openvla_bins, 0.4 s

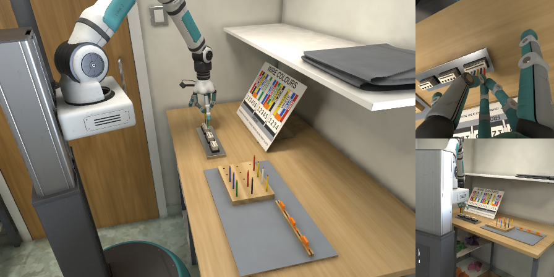R -12 -132 1329, 4 88 48, 89 -25 39, 0, tips 0 -8 146, 96 -31 142, 5 6 147, -6 6 147, -99 -32 140. Base. Camera 630, -4 -88 -48

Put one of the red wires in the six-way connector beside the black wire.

127 134 131 128 128 128 1 128 128 128 128 128 128 128 128 128 128 128 128 128 128 128 128 128 128
